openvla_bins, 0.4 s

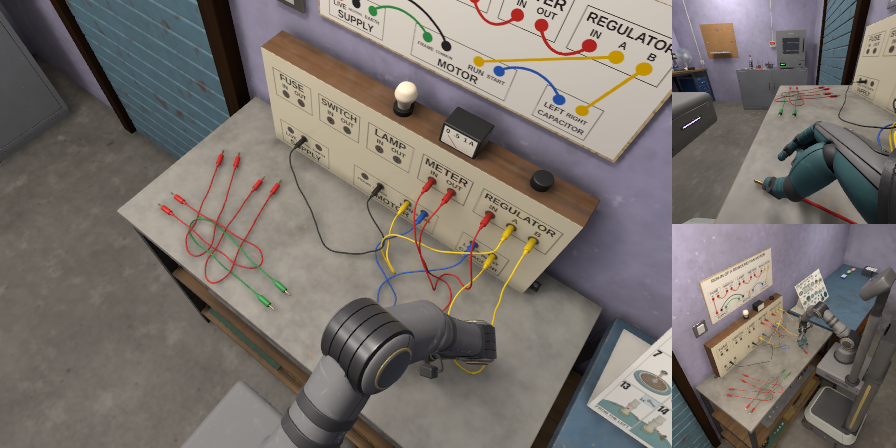R 57 258 877, -58 71 39, -58 -70 41, 16, tips 13 19 104, 13 59 106, 5 36 62. Base. Camera 1739, 0 -51 -86

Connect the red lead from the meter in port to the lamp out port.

128 139 144 127 128 129 49 128 128 128 128 128 128 128 128 128 128 128 128
